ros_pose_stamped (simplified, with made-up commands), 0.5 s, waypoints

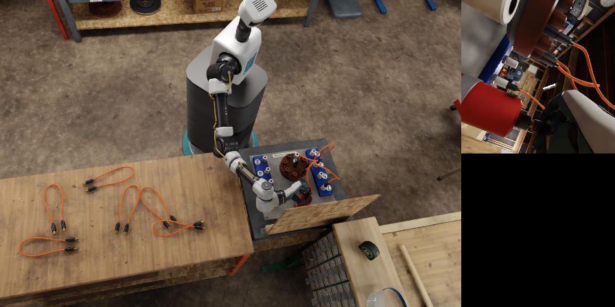R 672 -374 1008, 95 27 -15, -25 96 13, 0, tips 14 39 104, 18 60 109, 7 46 62, -10 44 56, -22 42 51. Base. Camera 547 -1067 2387, -18 42 -89, 82 56 10
pose: {position: {x: 0.6723, y: -0.3735, z: 1.0081}, orientation: {x: -0.054, y: 0.756, z: 0.133, w: 0.639}}
gripper: {position: 0.0000}
thumb: {thumb_x: 0.0137, thumb_y: 0.0390, thumb_z: 0.1040}
index: {index_x: 0.0179, index_y: 0.0602, index_z: 0.1089}
middle: {middle_x: 0.0066, middle_y: 0.0460, middle_z: 0.0617}
ring: {ring_x: -0.0098, ring_y: 0.0436, ring_z: 0.0560}
little: {little_x: -0.0222, little_y: 0.0418, little_z: 0.0508}
base: {forward: 0.0000, left: 0.0000, turn_left: 0.000}

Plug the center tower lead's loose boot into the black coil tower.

pose: {position: {x: 0.6691, y: -0.3792, z: 0.9780}, orientation: {x: -0.056, y: 0.760, z: 0.130, w: 0.635}}
thumb: {thumb_x: 0.0226, thumb_y: 0.0638, thumb_z: 0.0852}
index: {index_x: 0.0258, index_y: 0.0305, index_z: 0.0816}
middle: {middle_x: 0.0066, middle_y: 0.0451, middle_z: 0.0624}
little: {little_x: -0.0220, little_y: 0.0418, little_z: 0.0509}
base: {forward: -0.0001, left: -0.0003, turn_left: 0.000}
